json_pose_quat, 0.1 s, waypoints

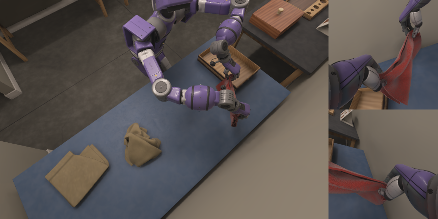R 689 -148 222, 7 5 -100, 83 55 9, 2, tips 20 43 122, 16 62 125, 3 58 124, -12 54 122. L 539 18 222, 8 2 -100, -98 -20 -9, 3, tips 14 -43 122, 17 -62 125, 4 -60 125, -12 -56 122. Base. Camera 599 -633 1059, -26 28 -92, 78 63 -3
{"right": {"position": [0.689, -0.148, 0.222], "rotation": [0.021, 0.470, 0.881, 0.040], "gripper": 0.002, "thumb": [0.020, 0.043, 0.122], "index": [0.016, 0.062, 0.125], "middle": [0.003, 0.058, 0.124], "ring": [-0.012, 0.054, 0.122]}, "left": {"position": [0.539, 0.018, 0.222], "rotation": [0.034, -0.775, 0.631, -0.026], "gripper": 0.003, "thumb": [0.014, -0.043, 0.122], "index": [0.017, -0.062, 0.125], "middle": [0.004, -0.060, 0.125], "ring": [-0.012, -0.056, 0.122]}, "base": [0.000, 0.000, 0.000]}

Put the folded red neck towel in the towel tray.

{"right": {"position": [0.688, -0.148, 0.223], "rotation": [0.023, 0.471, 0.881, 0.040], "gripper": 0.000, "thumb": [0.020, 0.071, 0.106], "index": [0.020, 0.039, 0.116], "middle": [0.004, 0.049, 0.120], "ring": [-0.012, 0.055, 0.122]}, "left": {"position": [0.538, 0.019, 0.223], "rotation": [0.034, -0.771, 0.636, -0.026], "gripper": 0.000, "thumb": [0.020, -0.072, 0.105], "index": [0.020, -0.038, 0.116], "middle": [0.005, -0.049, 0.120], "ring": [-0.012, -0.055, 0.122]}, "base": [-0.017, 0.024, 0.231]}
